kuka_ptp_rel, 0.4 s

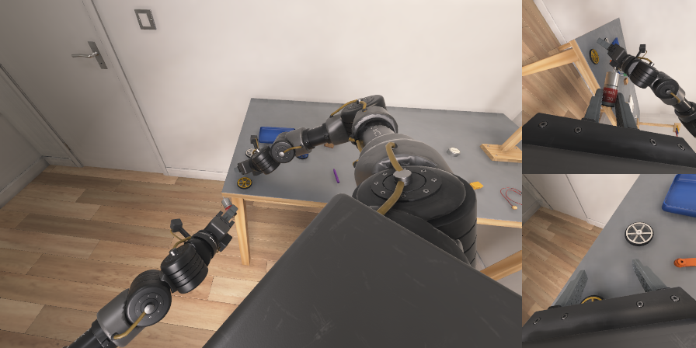R joints 59 64 -95 95 -14 -40 -70, 590 -499 32, 68 -18 -71, -26 -97 0, 82. L joints 46 0 -90 98 -1 -37 -68, 409 -262 133, 35 -87 -35, -33 -46 83, 23. Torso joints 777. Camera 104 -60 673, 46 -51 -73, -74 -68 0

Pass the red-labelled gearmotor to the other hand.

R: PTP_REL {A1 0.47, A2 1.77, A3 1.16, A4 8.86, A5 -3.70, A6 -6.73, A7 3.10}
L: PTP_REL {A1 0.01, A2 0.00, A3 0.02, A4 -0.04, A5 -0.04, A6 0.05, A7 0.04}
L: GRIP(0.2)
